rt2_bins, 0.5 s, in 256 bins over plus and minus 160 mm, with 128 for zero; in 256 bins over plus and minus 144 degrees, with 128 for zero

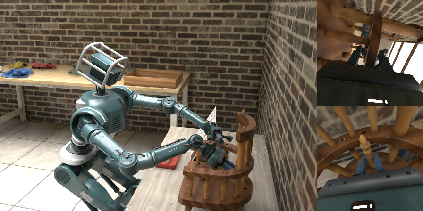R 749 -266 288, 87 -12 -48, -13 -99 1, 21. L 678 -129 324, 29 -96 0, 0 0 100, 50. Base. Camera 702 -1446 965, -23 92 -32, 97 24 0

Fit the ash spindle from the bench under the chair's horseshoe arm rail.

0 128 128 128 128 128 128 255 128 128 128 128 128 128 232 128 128 128
